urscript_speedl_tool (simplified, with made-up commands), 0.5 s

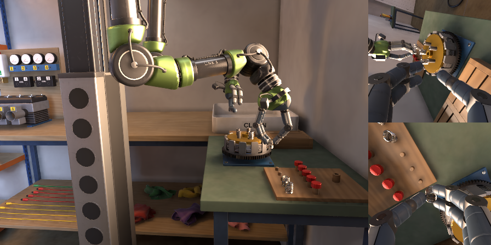R 247 212 752, -3 100 2, -85 -3 53, 9, tips 0 -13 145, 12 13 146, -12 12 146. L 196 152 1029, -2 48 -88, -14 87 48, 21, tips 0 20 145, 12 -18 146, -12 -18 146. Base. Camera 1167, -1 20 98, 100 3 0

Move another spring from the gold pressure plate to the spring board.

right: speedl(in_tool([0.100, -0.085, 0.070, -0.02, 0.00, 0.02]), a=5)
right: rq_move(255)
right: set_thumb([0.000, 0.000, 0.000])
right: set_index([0.000, 0.000, 0.000])
right: set_middle([0.000, 0.000, 0.000])
left: speedl(in_tool([0.000, 0.000, 0.001, 0.00, 0.00, 0.00]), a=5)
left: rq_move(213)
left: set_thumb([0.000, 0.000, 0.000])
left: set_index([0.000, 0.000, 0.000])
left: set_middle([0.000, 0.000, 0.000])
set_base([0.000, 0.000, 0.000])
